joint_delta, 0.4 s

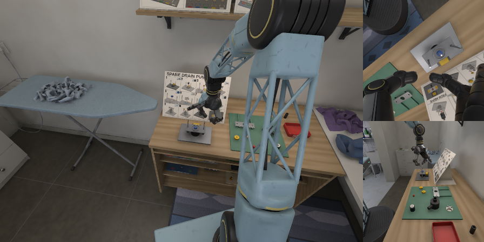R joints 21 28 11 111 -8 42 -33, 653 -127 957, 0 -1 -100, 88 47 -1, 25, tips 0 -26 158, 30 125 157, 0 23 160, -30 123 159. Torso joints 486. Camera 19 184 1639, 68 -17 -71, -24 -97 0

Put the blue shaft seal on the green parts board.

R449521508476490504535501t500500500i500501500m500501500r500503498
